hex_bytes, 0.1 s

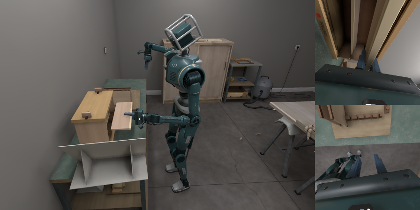R -112 507 1661, -14 99 -3, -24 0 97, 38. L -220 652 1018, -98 -1 20, 1 -100 0, 12. Base. Camera 840, 0 49 87, 100 0 0

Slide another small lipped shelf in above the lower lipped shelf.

800800800800800800A7D80580081B800800800FFF800800800
